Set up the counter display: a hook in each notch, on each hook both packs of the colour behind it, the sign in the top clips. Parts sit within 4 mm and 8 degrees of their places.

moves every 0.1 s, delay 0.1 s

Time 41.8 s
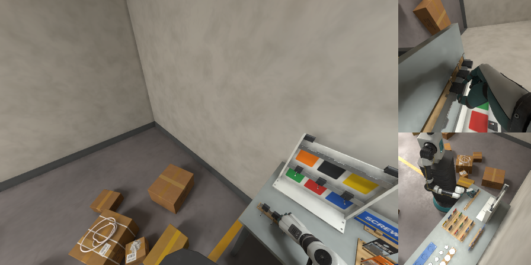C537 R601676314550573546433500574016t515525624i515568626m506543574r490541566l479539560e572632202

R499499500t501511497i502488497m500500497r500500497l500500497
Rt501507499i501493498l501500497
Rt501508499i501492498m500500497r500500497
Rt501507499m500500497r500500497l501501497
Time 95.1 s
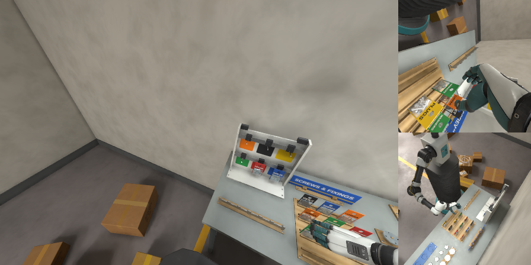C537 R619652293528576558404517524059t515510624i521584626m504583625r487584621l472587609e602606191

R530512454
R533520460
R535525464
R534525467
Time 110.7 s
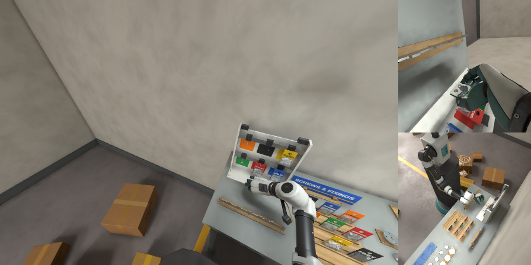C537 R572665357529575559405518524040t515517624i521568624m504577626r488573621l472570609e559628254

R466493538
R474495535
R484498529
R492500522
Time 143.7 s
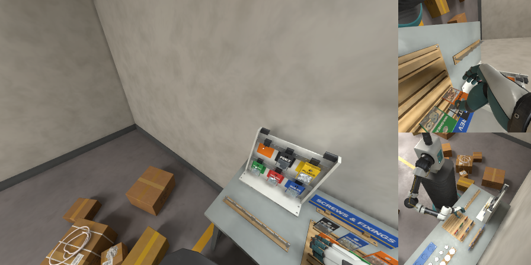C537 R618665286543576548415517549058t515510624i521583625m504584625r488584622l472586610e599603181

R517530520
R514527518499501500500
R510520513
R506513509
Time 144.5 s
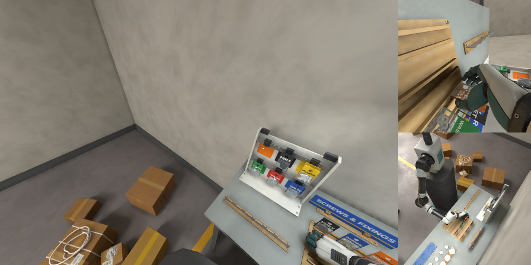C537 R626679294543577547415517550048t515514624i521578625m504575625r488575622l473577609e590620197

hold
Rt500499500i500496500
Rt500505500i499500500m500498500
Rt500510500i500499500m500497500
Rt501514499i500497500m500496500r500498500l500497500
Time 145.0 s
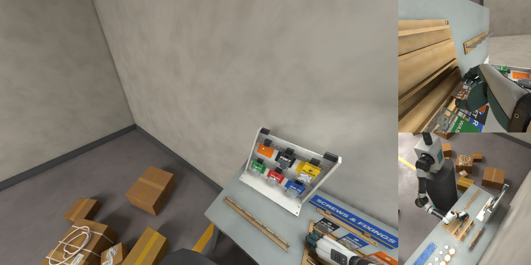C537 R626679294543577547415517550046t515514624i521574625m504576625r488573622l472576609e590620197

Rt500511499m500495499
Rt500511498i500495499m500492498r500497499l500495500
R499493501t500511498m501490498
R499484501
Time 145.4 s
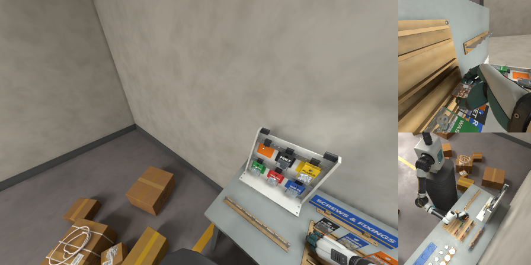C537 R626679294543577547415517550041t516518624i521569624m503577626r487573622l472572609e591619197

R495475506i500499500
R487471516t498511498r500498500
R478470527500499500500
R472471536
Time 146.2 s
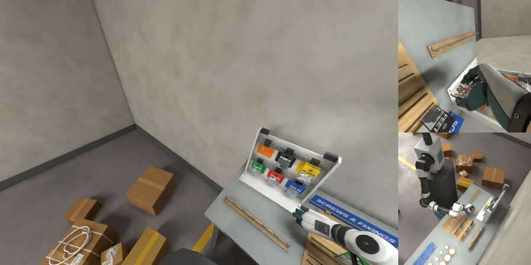C537 R613660313543577547415518549040t516518624i521568624m504577626r487573622l472570609e590623208

R468471541
R467471542
R467472541
R467471541500500501500
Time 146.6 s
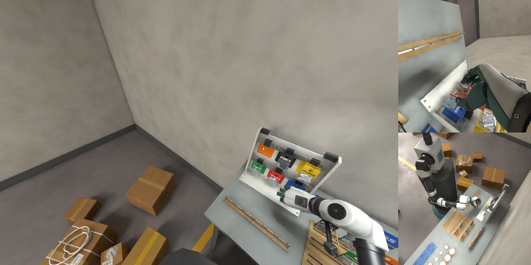C537 R600649329543577547415518549040t516518624i521568624m504577626r487573622l472570609e582628226

R468471540
R468471540t497511499
R467471541
R467471541500499500500
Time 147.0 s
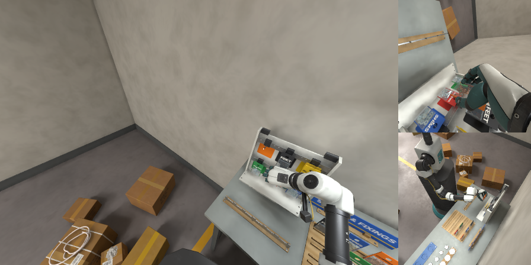C537 R586636348543577547415517549040t515517624i521568624m504577626r487573622l472570609e569626252

R472475538
R478480536
R487488530500500500500t499511498m500492498
R496495522t499510498i500501500
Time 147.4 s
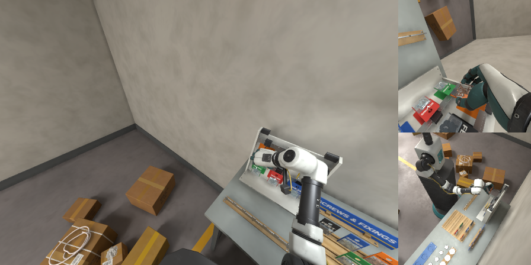C537 R576628363542578547414517548040t515517625i521568624m504577626r487573622l472570609e563621264

R500499514
Rm501491498
R499498501t499511498i500499500
hold
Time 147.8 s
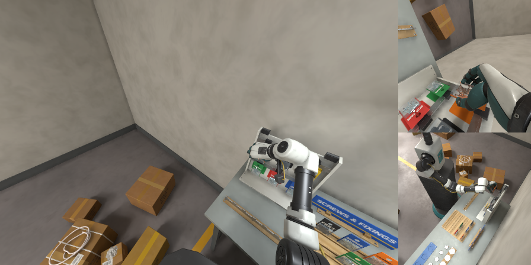C537 R576627369542578547414517549041t515517624i521569624m504577626r487573622l472570609e562617269

Rt499512498
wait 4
R498498498
hold
hold
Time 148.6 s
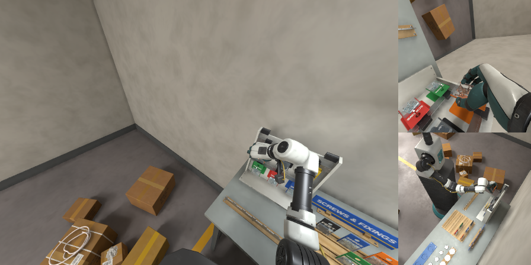C537 R576627369542578547414517548040t515517624i521567624m504577626r487573622l472570609e562617269

hold
R503501504
R507503508501500500500
R509504510
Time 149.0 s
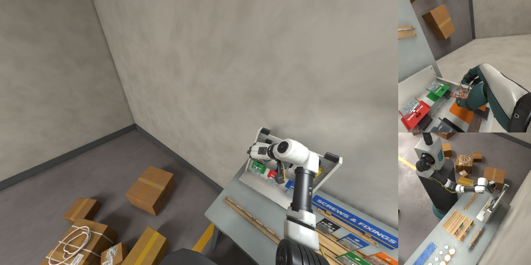C537 R576628370542578547414517548040t515517624i521567624m504577626r487573622l472570609e562617269

R509504511
R511502514
R513502515
R509502511
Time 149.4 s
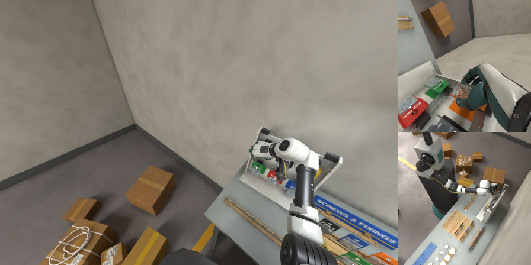C537 R581630375542577548414517549040t515517624i521567624m504577626r487573622l472570609e566613272

R504503506
hold
hold
hold
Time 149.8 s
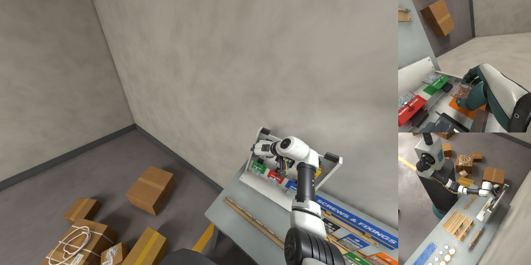C537 R584631378542577548414517549040t515517624i521567624m504577626r487573622l472570609e568610273

hold
hold
R499499499t500506500m500495499r500499500
R499500499t501500500m500499500r500499500
Rt500498500i500502500m500502500r500502500l500502500
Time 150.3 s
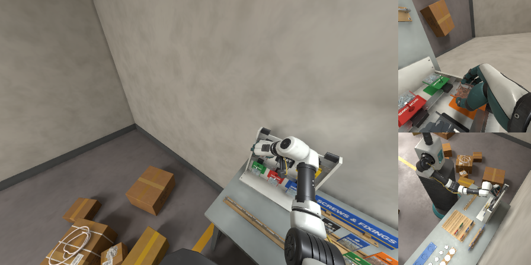C537 R584631378542577548414517549041t515516624i521567624m504577626r487573622l472570609e568610273

Rt500496500i500505500m500504500r500505500l500505500
Rt500494500i500512501m500508500r500511500l500514500
Rt500495500i500511501m500506499r500508500l500512500
Rt500498500i500508501m500502499
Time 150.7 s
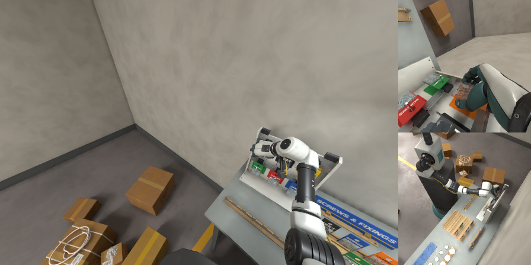C537 R584632378542577548414517549053t515511624i521576625m504583626r487581622l472580609e568610273

Ri500504500
R495497496t500499500i500504500m501500500r500502500l500503500
R489496488t500499500m500501500
R484496477
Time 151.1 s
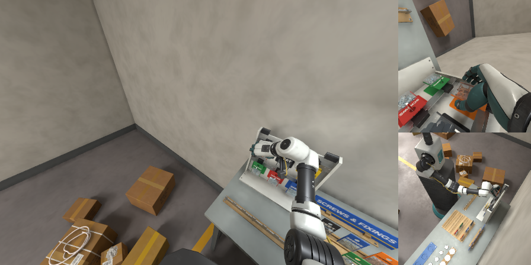C537 R583632377542577548414517549058t515510624i521583625m504584625r487584622l472586609e567611273

R482495466
R491496458
R507499453
R522503451500501499500m500499500
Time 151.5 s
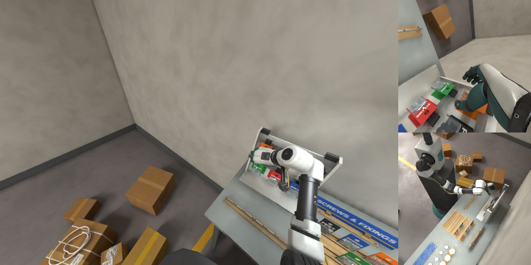C537 R580631360542577548414517549059t515510624i521584625m504584625r487584622l472587609e565622261

R529505451
R529507451
R528510452
R527513453
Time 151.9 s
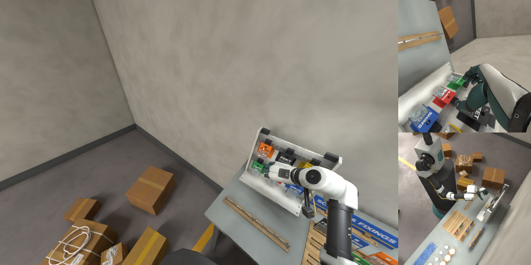C537 R590633343543577548415517549059t515509624i521584625m504584625r487584622l472587609e574626247

R527516453
R526517454
R526518454
R527518454
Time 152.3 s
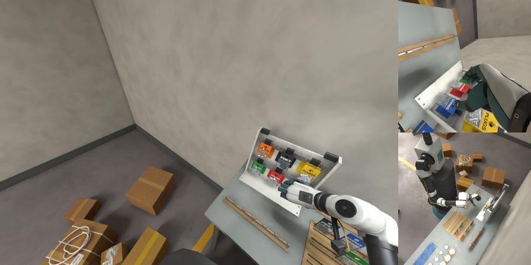C537 R602641321543577548415517549059t515509624i521584625m504584625r487584622l472587609e589624218

R527518455
R527518455
R527519454
R527518455
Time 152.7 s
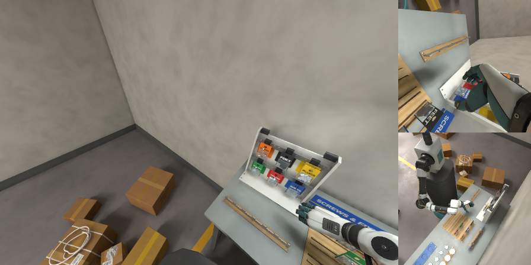C537 R612648305543577548415517549059t515509624i521584625m504584625r487584622l472587609e597616201

R527518455
R527518455
R526518456
R524517459
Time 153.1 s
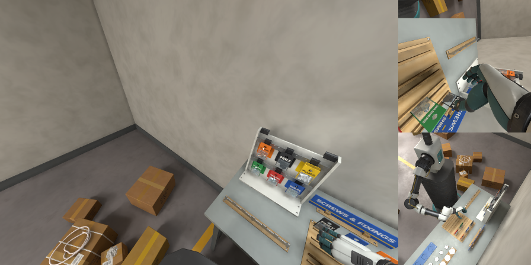C537 R624656286543577548415517549059t515509624i521584625m504584625r487584622l472587609e603599183

R521515464
R517511473
R511507482
R506504490
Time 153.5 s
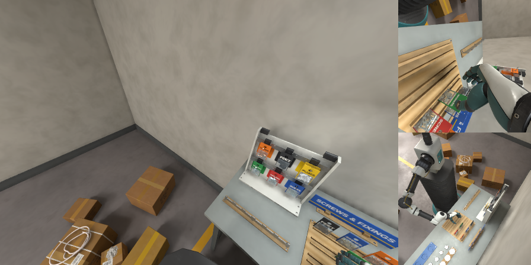C537 R633663272543577548415517549059t515509624i521584625m504584625r487584622l472587609e606586175

R502501496
hold
hold
hold
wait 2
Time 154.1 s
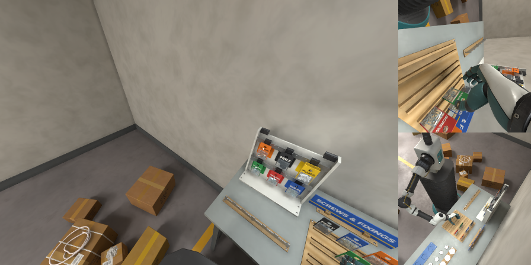C537 R633663270543577548415517549059t515509624i521584625m504584625r487584622l472587609e606586175

R499498502
hold
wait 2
R503506505
R508513509
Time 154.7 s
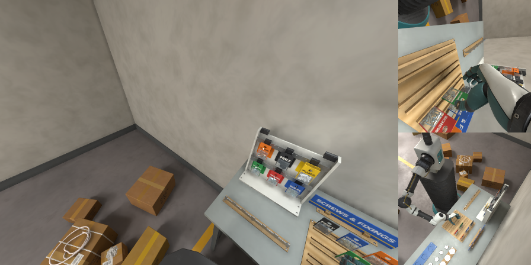C537 R633663271543577548415517549059t515509624i521584625m504584625r487584622l472587609e605589175

R513522515
R515527518
R514527519
R511522515
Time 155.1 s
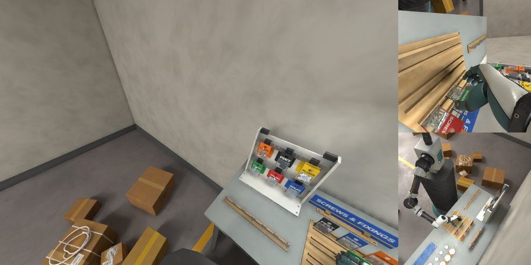C537 R638672276543576548415517549059t515509624i521584625m504584625r487584622l472587609e599604183

R507514510
R504508506t500506500i500494500m500494500r500494499l501493500
Rt500502500i500499500m500499500
Rt500507500i500497500m500499500r500494500l500494500
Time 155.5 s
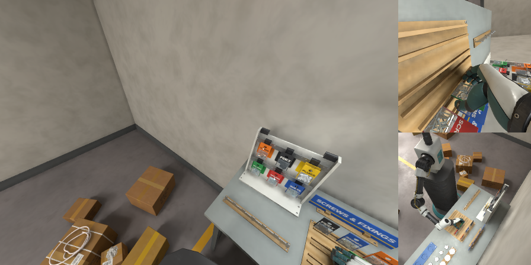C537 R642679280543577548415517549054t515512624i521581625m504581625r487581622l473583609e596613192

R499497500t500504500i500495500m500495500r500495500l500495500
Rt500504500i500495500m500495500r500495500l500495500
Rt500504500i500495500m500495500
Rt500501500i500499500m500500499r500497500l500498500
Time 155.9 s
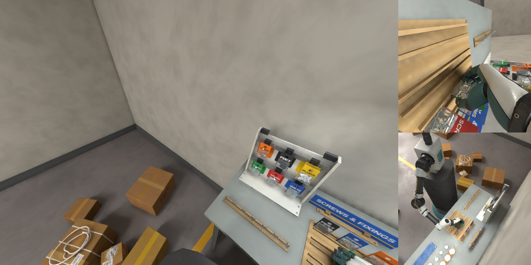C537 R642679280543577548415517549047t515516624i521577625m504578625r487576621l473577609e596612192

Rt500506500i500498500m500499500
Rt500510498i500497499m500498499
Rt500511498i500496499m500496499
R499494501t500511498i500495499m500493499r500498500l500498500
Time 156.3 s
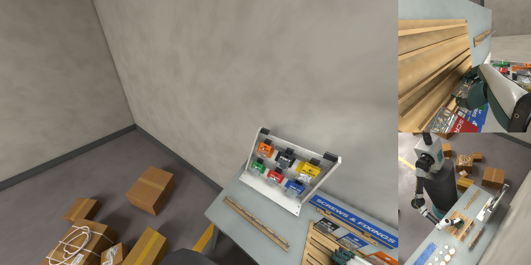C537 R642679280543577548415517549044t515518625i521574625m504579625r487574622l473575609e596612192

R499485501l500497500
R495479505
R488479513r501497499
R478484526t499510499
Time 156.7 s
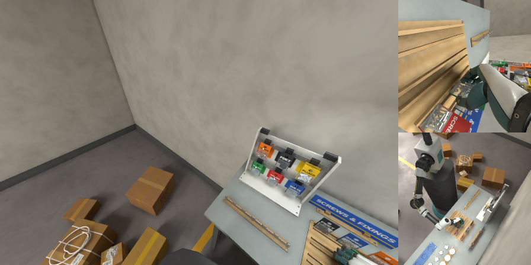C537 R641674281543577548415517549040t516519624i521569624m503579626r487574622l473572609e598610190

R469489537
R464492544
R462493546
R463494545
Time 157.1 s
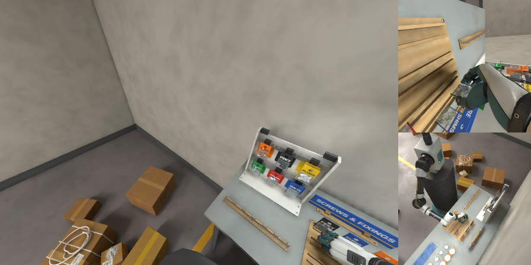C537 R629670297543576548415518550040t516519625i521569624m503579626r488574621l473572609e594617198

R462494544
R462493544500499501500t497510498r500498500
R462493545
R463493545
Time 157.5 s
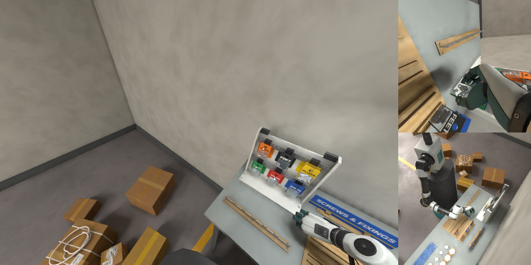C537 R614668315543577548415517549040t516519624i521569624m503579626r487574622l473572609e585626214

R462494545
R462493544
R462493544
R462493545
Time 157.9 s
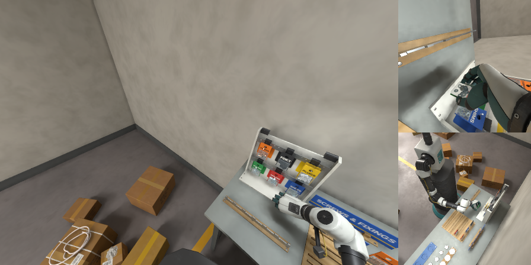C537 R599666333543577548414517549040t515519624i521569624m503579626r487574622l473572609e574631231

R462494545
R462493544
R462493544
R466494542
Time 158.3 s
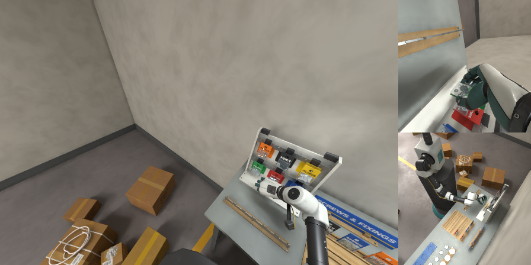C537 R586664349542577548414517549040t515519624i521569624m503579626r487574622l473572609e565631244

R475496538500499500500
R485498531
R495499524500500500500
R500500514
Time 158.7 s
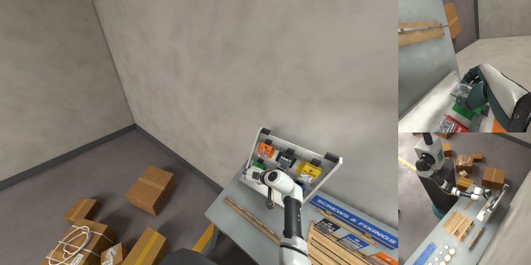C537 R575663365542577548414517548040t515519624i521569624m503579626r487574622l472572609e559626258

hold
hold
hold
hold
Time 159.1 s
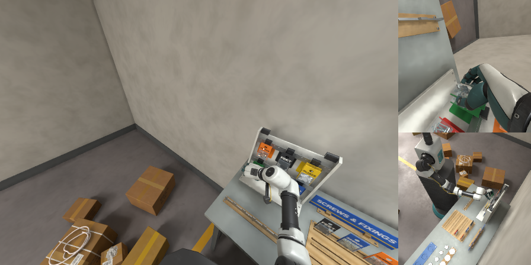C537 R575664369542577547414517548040t515519624i521569624m503579626r487574622l473572609e559623261

R499498500
hold
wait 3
R498499498
hold
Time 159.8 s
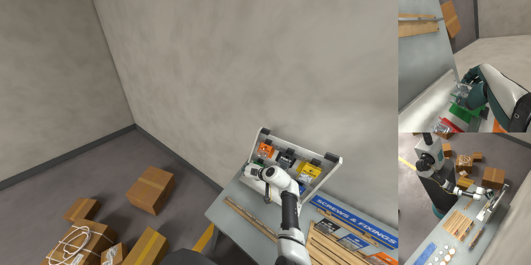C537 R576663369542577547414517548040t515519624i521569624m503579626r487574622l472572609e559624261

Rm501492498r500497499
hold
hold
R503500503
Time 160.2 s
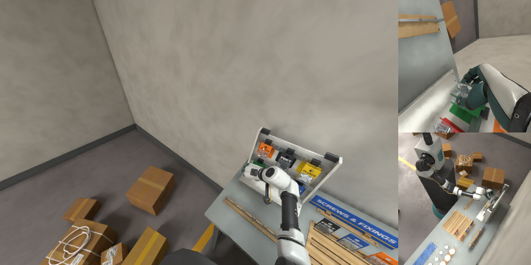C537 R575664369542577547414517548040t515519624i521569624m504578626r487574621l472572609e559624261

R508502507
R511504511
R510505511
R507505508
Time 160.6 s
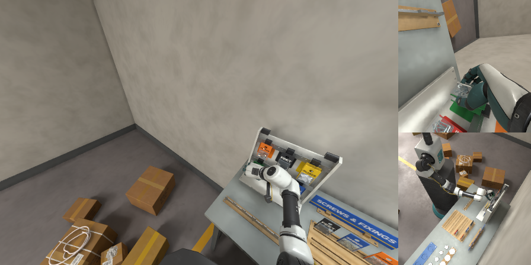C537 R578665372542577547414517548040t515519624i521569624m504578625r487574621l473572609e561621264

R503505505
R500503502
hold
hold
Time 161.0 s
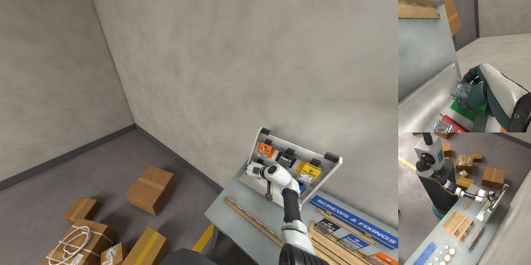C537 R581667374542577547414517549040t515519624i521569624m504578625r487574621l472572609e563618267

hold
hold
hold
R499500500
hold
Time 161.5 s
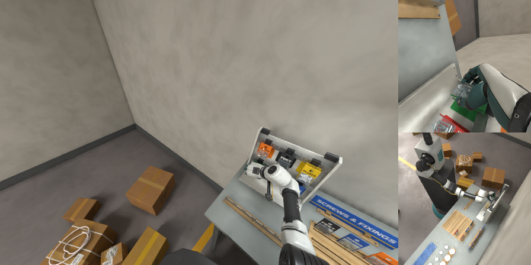C537 R581668374542577548414517549040t514519624i521569624m504578625r487574621l472572609e563618267

hold
hold
Rt500505499m500496499r500499500
R498500499t500501500m500499500r500499500
Rt500498500i500502500m500502500r500502500l500502500
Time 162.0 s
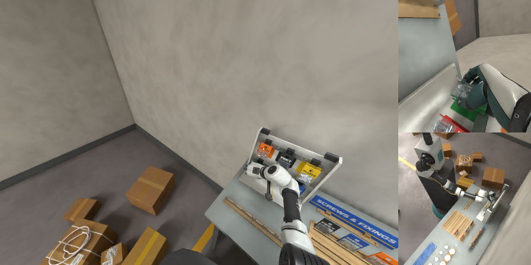C537 R581668374542577548414517549041t514518624i521569624m504578625r487574621l472572609e564618267

Rt500496500i500505500m500505500r500505500l500505500
Rt501493500i500510501m500507500r500509500l501510500
Rt501495500i500510501
R499498500m501500500r500504500l500506500
